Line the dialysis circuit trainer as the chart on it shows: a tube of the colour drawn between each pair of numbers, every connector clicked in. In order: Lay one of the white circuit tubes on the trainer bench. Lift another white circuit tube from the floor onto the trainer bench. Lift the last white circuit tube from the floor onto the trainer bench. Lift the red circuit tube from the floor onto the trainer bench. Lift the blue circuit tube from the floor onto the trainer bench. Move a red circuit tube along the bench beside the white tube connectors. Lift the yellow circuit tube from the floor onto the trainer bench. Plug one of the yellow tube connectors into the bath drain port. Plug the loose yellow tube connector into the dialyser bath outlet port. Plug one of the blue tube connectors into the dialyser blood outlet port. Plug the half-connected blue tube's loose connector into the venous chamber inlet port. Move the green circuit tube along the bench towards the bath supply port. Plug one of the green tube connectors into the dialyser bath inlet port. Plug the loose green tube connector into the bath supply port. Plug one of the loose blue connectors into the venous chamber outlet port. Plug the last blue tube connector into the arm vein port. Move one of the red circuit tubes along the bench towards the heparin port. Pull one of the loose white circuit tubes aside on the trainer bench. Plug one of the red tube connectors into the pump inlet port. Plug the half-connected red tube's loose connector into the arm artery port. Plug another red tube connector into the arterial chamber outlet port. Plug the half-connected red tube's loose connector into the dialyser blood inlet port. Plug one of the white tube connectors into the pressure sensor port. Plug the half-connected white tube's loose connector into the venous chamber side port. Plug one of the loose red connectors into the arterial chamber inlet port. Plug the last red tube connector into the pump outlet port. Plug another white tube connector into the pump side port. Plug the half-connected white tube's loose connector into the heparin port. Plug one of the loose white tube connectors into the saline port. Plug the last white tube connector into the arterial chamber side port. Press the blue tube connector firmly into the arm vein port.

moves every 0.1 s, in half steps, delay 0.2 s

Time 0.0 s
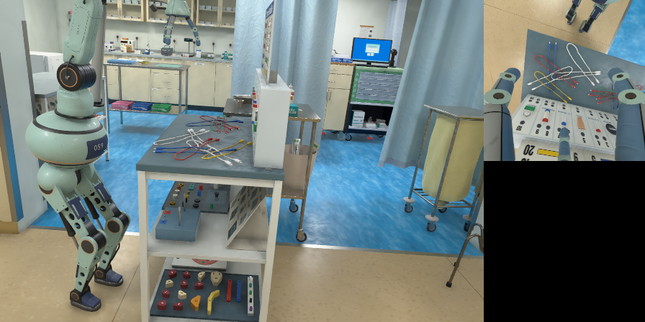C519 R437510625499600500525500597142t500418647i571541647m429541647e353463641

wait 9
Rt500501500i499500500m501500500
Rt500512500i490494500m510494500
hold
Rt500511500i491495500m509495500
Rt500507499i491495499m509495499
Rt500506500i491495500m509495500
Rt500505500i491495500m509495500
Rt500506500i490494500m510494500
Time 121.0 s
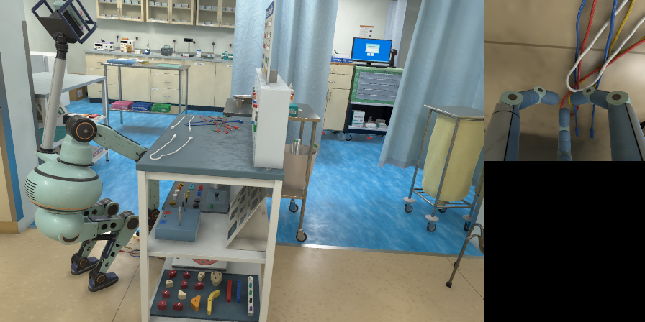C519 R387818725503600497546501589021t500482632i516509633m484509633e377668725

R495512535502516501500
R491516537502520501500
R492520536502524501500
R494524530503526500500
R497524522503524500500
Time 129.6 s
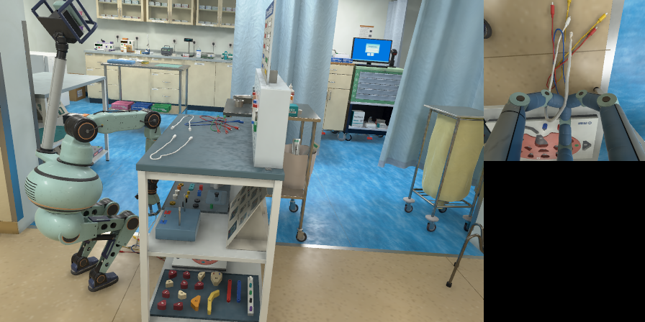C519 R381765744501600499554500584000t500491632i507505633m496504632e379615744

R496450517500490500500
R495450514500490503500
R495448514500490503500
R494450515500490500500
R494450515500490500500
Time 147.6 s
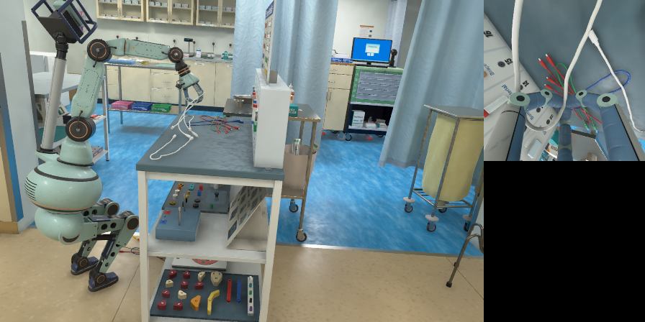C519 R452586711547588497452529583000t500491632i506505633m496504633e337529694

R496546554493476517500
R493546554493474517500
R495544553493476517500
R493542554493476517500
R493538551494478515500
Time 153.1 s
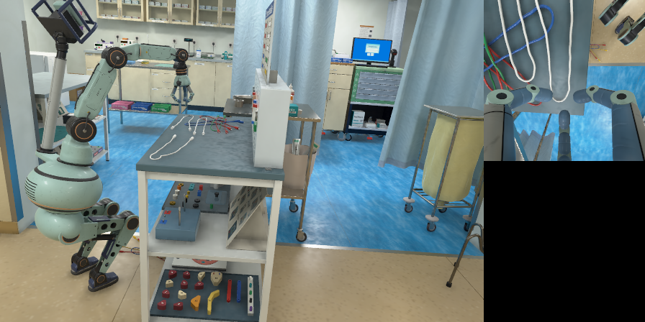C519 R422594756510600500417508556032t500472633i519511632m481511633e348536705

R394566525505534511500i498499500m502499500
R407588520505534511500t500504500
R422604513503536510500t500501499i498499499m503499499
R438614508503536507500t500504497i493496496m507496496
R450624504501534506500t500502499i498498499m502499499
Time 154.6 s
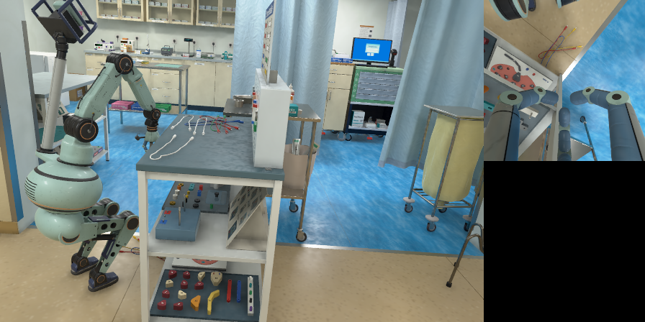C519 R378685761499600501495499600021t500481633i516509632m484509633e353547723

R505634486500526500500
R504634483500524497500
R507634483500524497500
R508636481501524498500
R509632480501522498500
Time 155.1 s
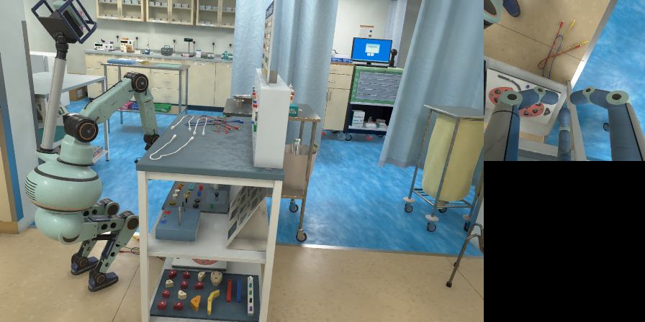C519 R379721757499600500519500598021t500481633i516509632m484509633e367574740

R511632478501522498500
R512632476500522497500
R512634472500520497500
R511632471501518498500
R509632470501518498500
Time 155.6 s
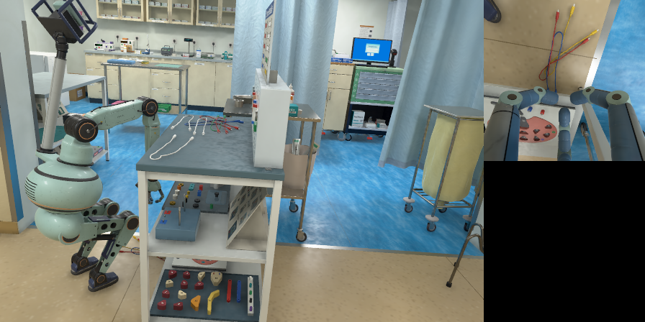C519 R382758751500600499539501592021t500481633i516509632m484509633e376608745

R510628468501516498500
R509626467501514498500
R508614469500512497500
R506604467500512497500
R504588471501508498500
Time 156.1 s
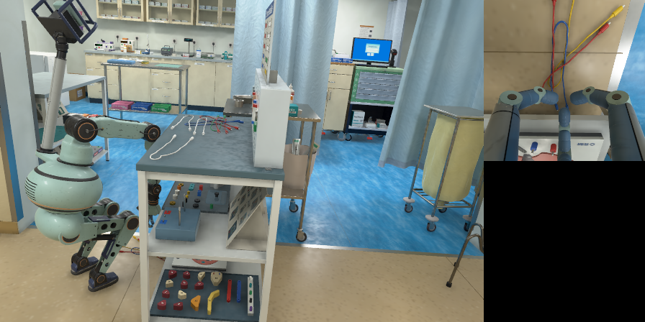C519 R384792742501600499552501585021t500481633i516509632m484509633e379642740

R501578474501506498500
R502562480501504498500
R500552483500504500500
R499538487
R500528490
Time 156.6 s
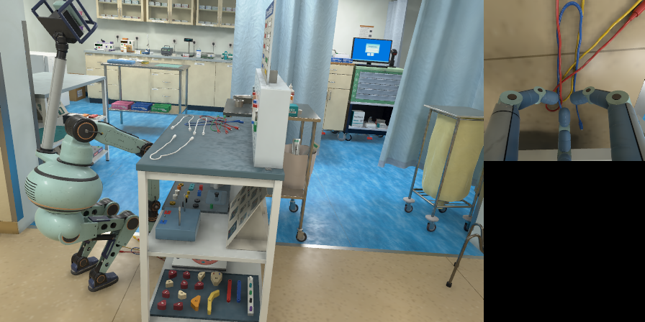C519 R384812736501600498557501582021t500481633i516509632m484509633e376662732

R500518493501500498500
hold
hold
hold
R500500500
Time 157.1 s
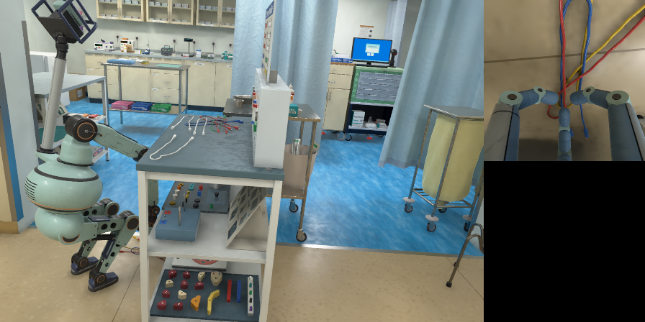C519 R384816734502600498558500582021t500481633i516509632m484509633e374667730

R497502500500498500500
R493504500500494500500
R486506502500488500500
R480508503500480500500
R478514504499474502500
R475518504499468502500
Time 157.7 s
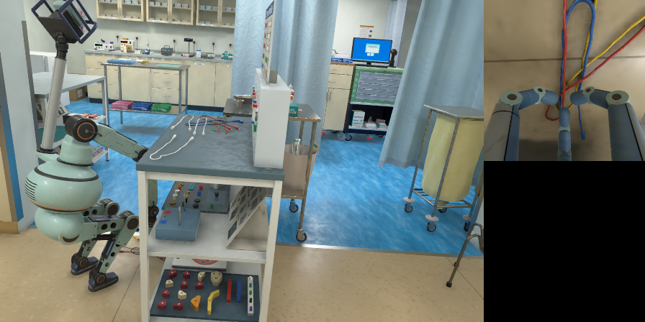C519 R382817734502600499550500587021t500481633i516509632m484509633e373668731

R478520504502466501500
R480522503500466500500
R484524501500466500500
R489520502500468500500
R492520501500472500500
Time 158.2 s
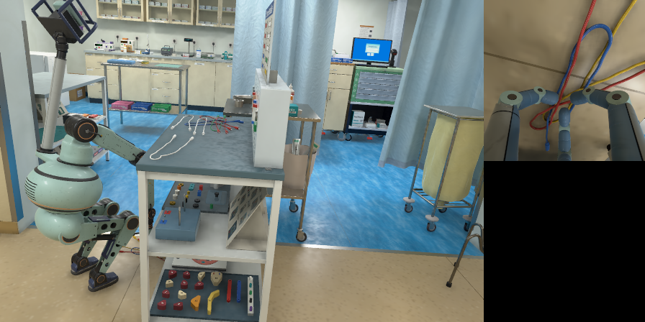C519 R376823735501600499521501598021t500481633i516509632m484509633e368673730

R496520502500480500500
R496522499500486500500
R499522502
R500522500
R502518501502500501500
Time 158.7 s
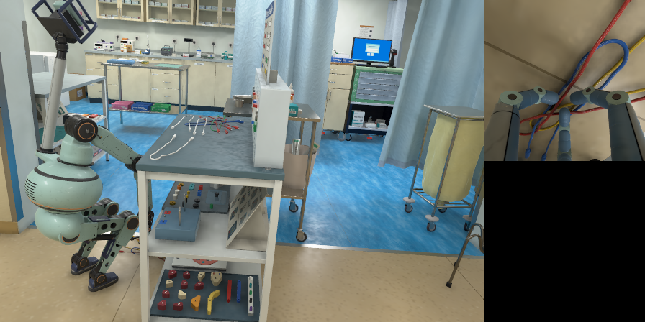C519 R375828735501600499504501600021t500481633i516509632m484509633e364680727

R500510500
hold
hold
Rt500506500i496498500m504498500
Rm504497500
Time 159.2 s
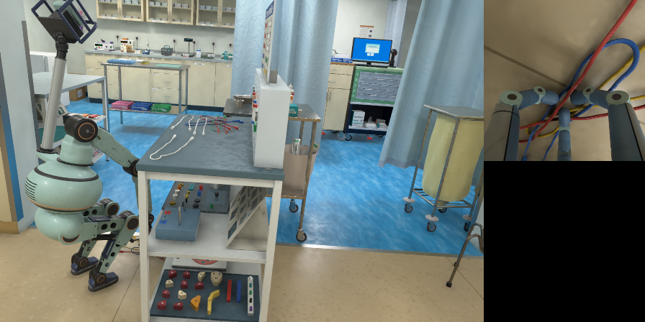C519 R375831735501600499504501600021t500481633i516509632m484509633e363682725

Rt500506500i496498500m504497500
Rt500505500i496498500m505497500
Rt500505500i496498500m505497500
Rt500505499i495497499m505497499
Rt500506499i495497499m506497499
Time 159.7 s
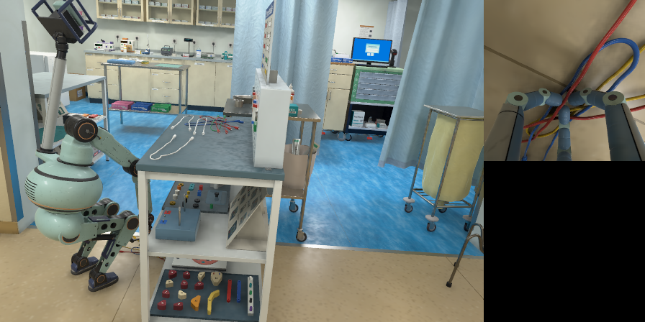C519 R375831735501600499504501600010t500489634i512507634m489506634e363682725

Rt500502498i498499498m503499498
Rt500505496i494496495m507496495
Rt500509494i489493492m512493491
Rt500511492i487492490m514492489
Rt500510493
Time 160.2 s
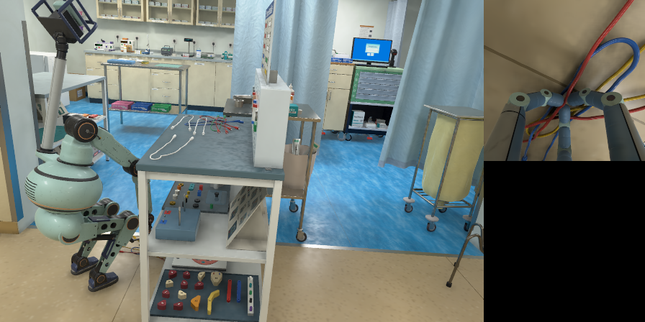C519 R375831735501600499504501600006t500491633i511506633m490506633e363682725

Rt500509494m512493491
hold
hold
hold
hold
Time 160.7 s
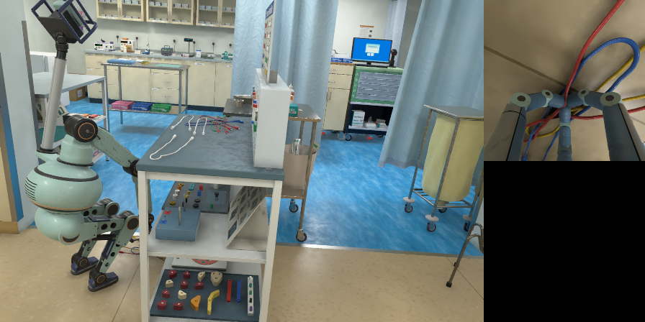C519 R375831735501600499504501600004t500492632i510506632m492506632e363682725

hold
hold
R500496500
R502492501
R503482502
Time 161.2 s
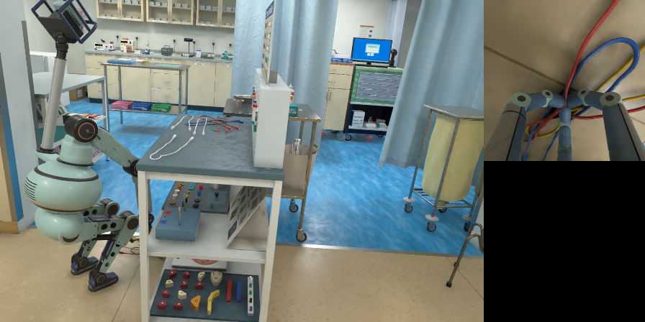C519 R375830735501600499504501600003t500492632i510506632m492506632e363682726

R503476502
R503482502
hold
R500498500
hold
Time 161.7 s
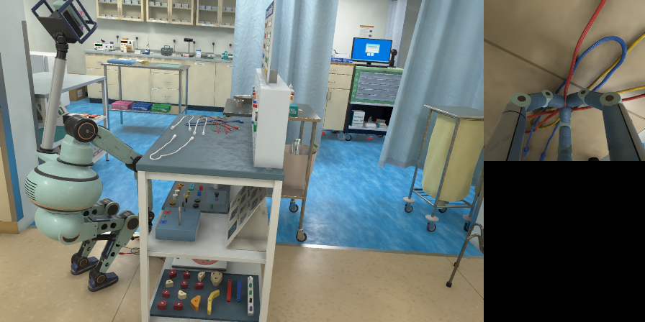C519 R375827736501600499504501600003t500492632i510506632m492506632e366678728

hold
hold
hold
R500496500
R500492500
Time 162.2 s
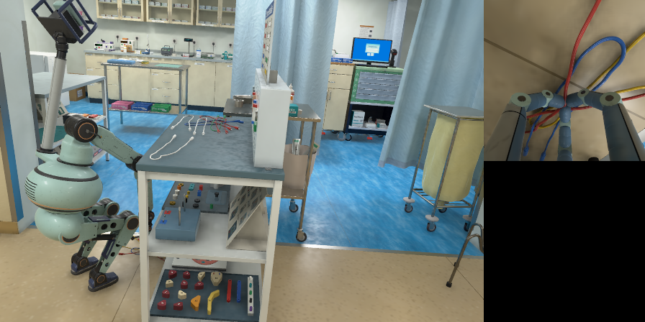C519 R375826736501600499504501600003t500492632i510505632m492506632e366677728

R502488501
R502484501
R502480501
R503476500
R503472502
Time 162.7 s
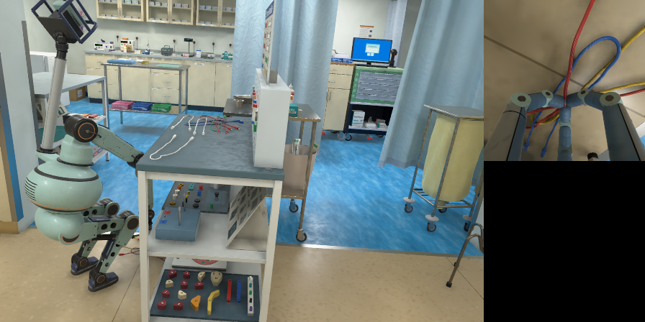C519 R375823736501600499504501600003t500492632i510505632m492506632e368673731

R503468502
R503464502
R503462502
R504458505
R504452505
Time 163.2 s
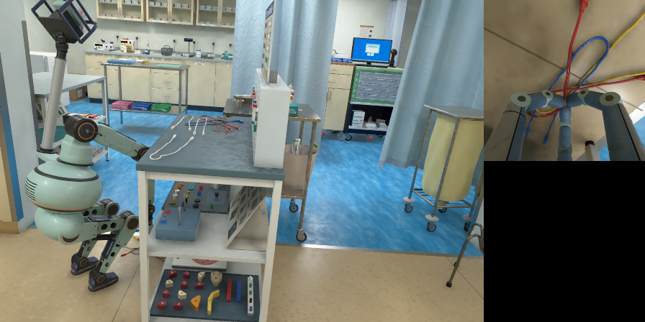C519 R376814737501600500504500600003t500492632i510505632m492506632e372664735

R504450505
R503450507
R503448507
R501446508
R503448510
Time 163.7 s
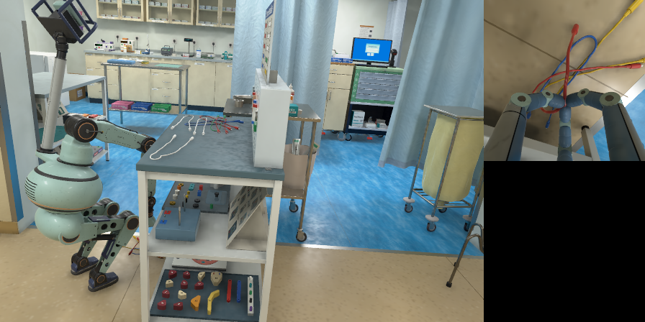C519 R377800738501600500504500600003t500492632i510505632m493506632e376650740

R503448510500498500500
R500448510
R500446510499498502500
R502448511
R502450511
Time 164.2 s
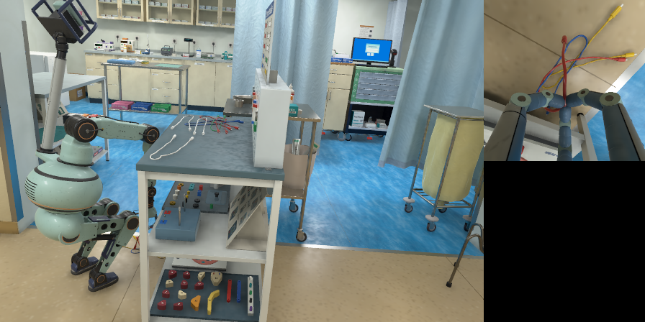C519 R377786741501600500503500600003t500492632i509505632m493506632e378636743

R500448510500498500500
R501448513
R501448513
R501448513499498502500
R501450513
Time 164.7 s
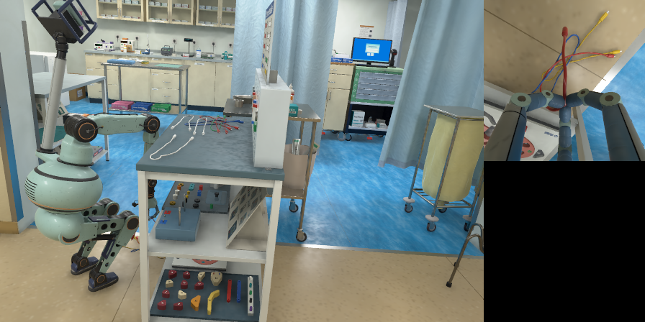C519 R378771744501600500502500600003t500492632i509505632m493506632e377621745

R500450514502498501500
R500448514
R500448514500498500500
R500448514499496502500
R500448514
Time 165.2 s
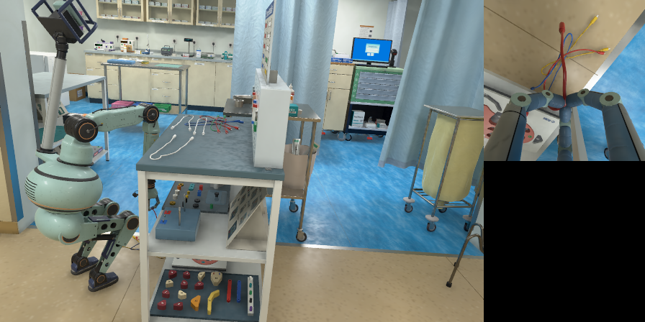C519 R378757748500600501500499600003t500492632i509505632m493506632e376608746

R500450514
R500450514500498500500
R500450514
R498448516500498500500
R500448517500496500500
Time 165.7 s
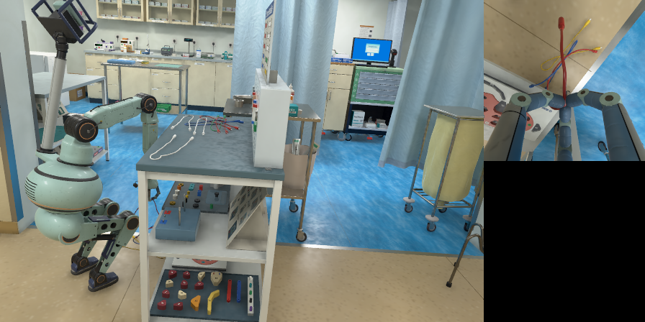C519 R378745752500600501498499600002t500492632i509505632m493506632e373597745

R500450517
R500450517499498502500
R500450514499498502500
R500456514
R500458514502498501500
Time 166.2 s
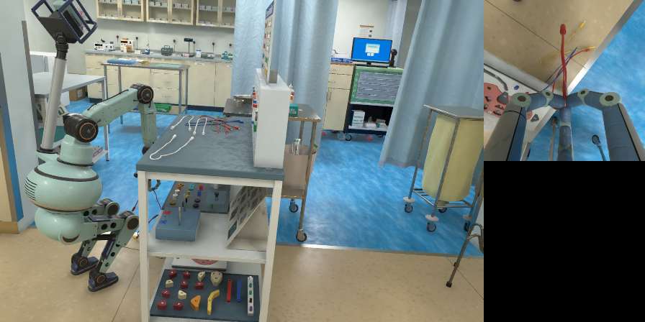C519 R377730756499600500495500600002t500492632i509505632m493505632e369581743

R499464512
R500468510500498500500
R500474507
R500480507
R501484506
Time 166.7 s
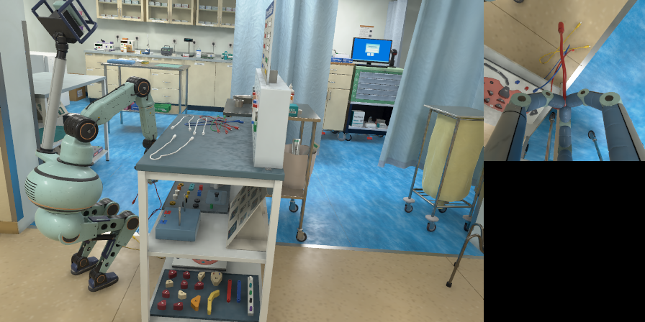C519 R377720759499600501494499600002t500492632i509505632m493505632e365573740

R500488503
R500494503
R500498503500498500500
R500500500
hold
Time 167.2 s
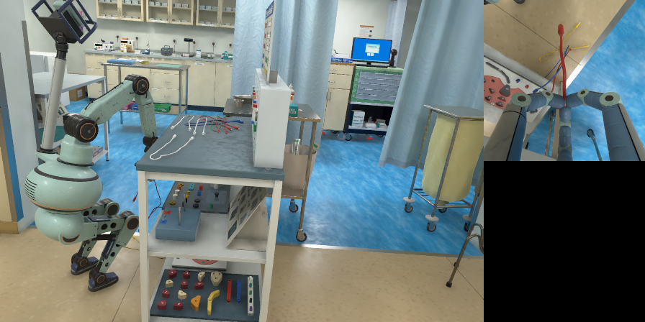C519 R377718760499600501493499600002t500492632i509505632m493505632e364571740

hold
hold
hold
hold
hold
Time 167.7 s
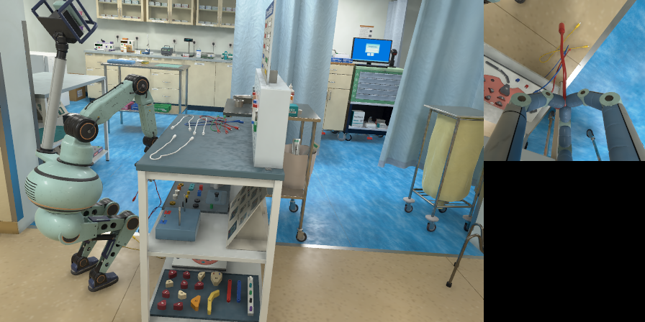C519 R377718760499600501493499600002t500492632i509505632m493505632e364571740

hold
hold
hold
hold
hold
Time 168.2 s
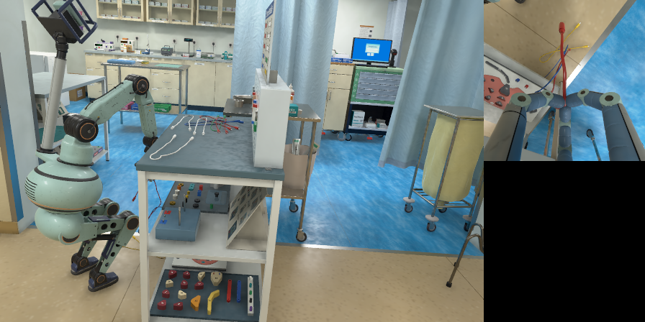C519 R377718760499600501493499600002t500492632i509505632m493505632e364571740

hold
hold
hold
hold
hold
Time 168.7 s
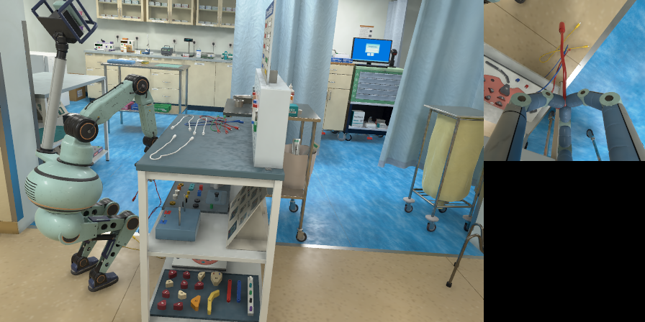C519 R377718760499600501493499600002t500492632i509505632m493505632e364571740

hold
hold
hold
R499496502
R499492502
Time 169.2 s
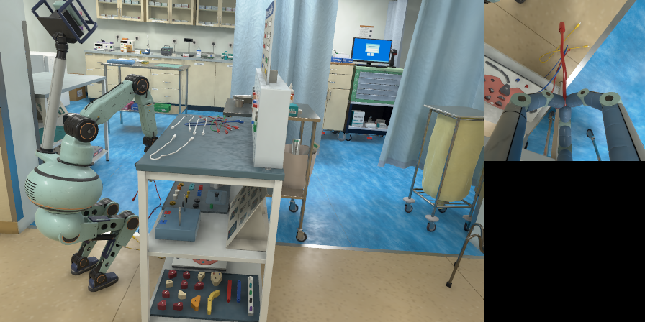C519 R377718760499600501493499600002t500492632i509505632m493505632e364571740

R498486503
R497482505
R497478505500498500500
R497476505
R495470507502498501500
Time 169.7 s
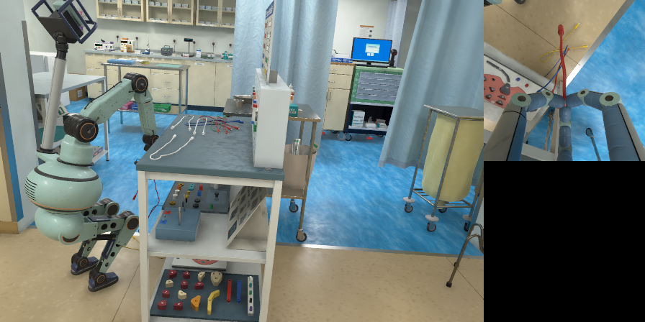C519 R377714761499600501493499600002t500492632i509505632m493505632e363568738

R494466508
R493462510499496502500
R493460510499496502500
R492454511
R490450510500498500500
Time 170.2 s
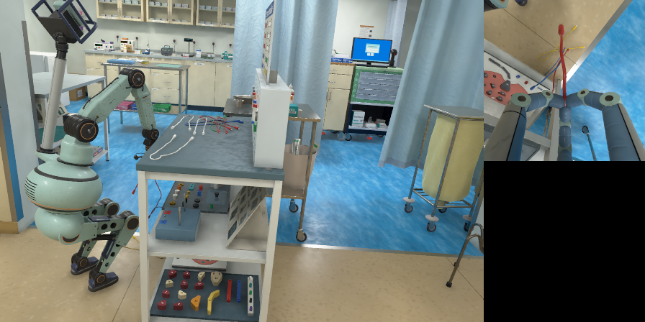C519 R375705763498600501490498599002t500492632i509505632m493505632e359561735

R490446510500496500500
R491446513500496503500
R491446513500496503500
R489444512500496500500
R489444512500496500500
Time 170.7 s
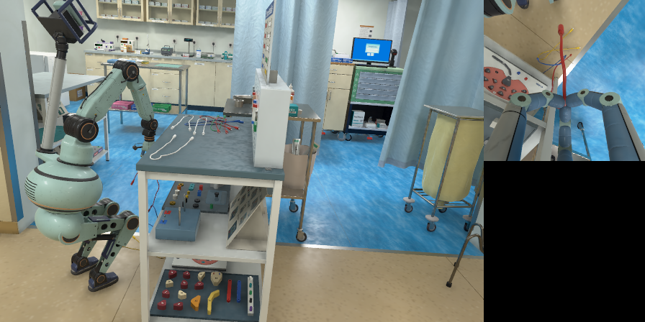C519 R372690767497600502487498599002t500492632i509505632m493505632e353551729

R490444510500496503500
R490444510500496503500
R489444512500496500500
R489446512500496500500
R490448510500496503500
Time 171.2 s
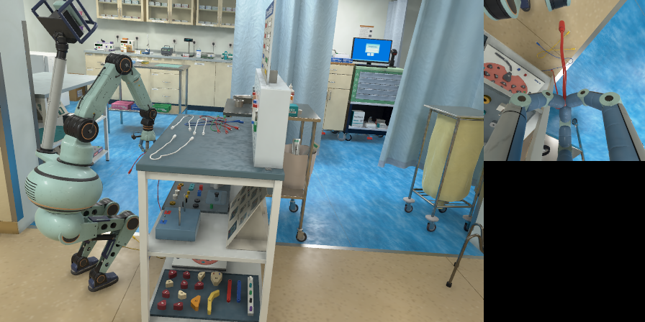C519 R370675770497600502483497599002t500492632i509505632m493505632e346543721

R491452509500496503500i489494492
R491456509
R493460507500498500500
R495466507500496500500
R497472505
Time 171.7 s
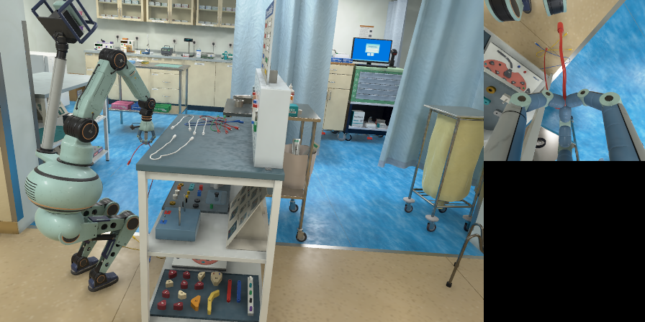C519 R367663772496600503481496598002t500492632i509505632m493505632e343539716

R495476504
R495482504
R498488503
R499494502
R500498500
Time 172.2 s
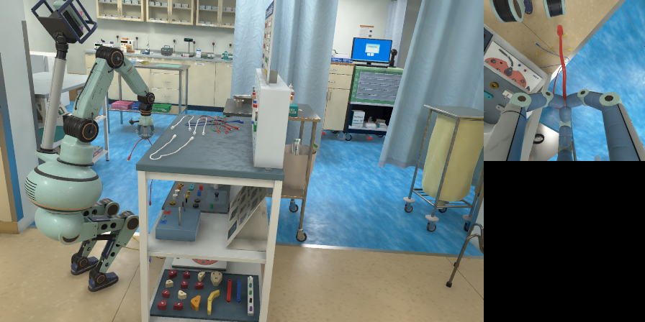C519 R366656773496600503479497598002t500492632i509505632m493505632e340536712

hold
hold
hold
hold
hold
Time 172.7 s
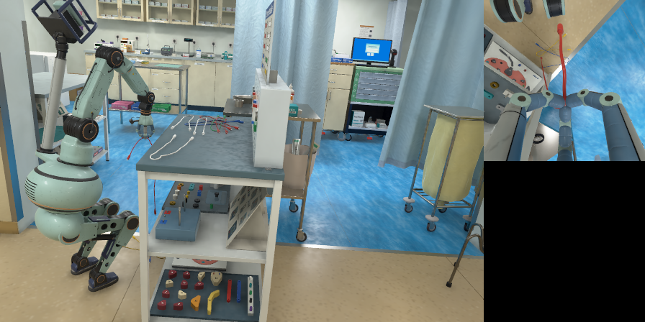C519 R366656773496600503479497598002t500492632i509505632m493505632e340536712

hold
hold
R500500500500498500500
hold
hold
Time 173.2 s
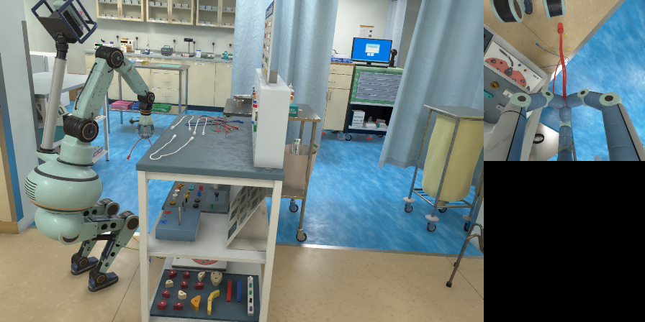C519 R366656773496600503479497598002t500492632i509505632m493505632e340536712

hold
hold
hold
hold
hold
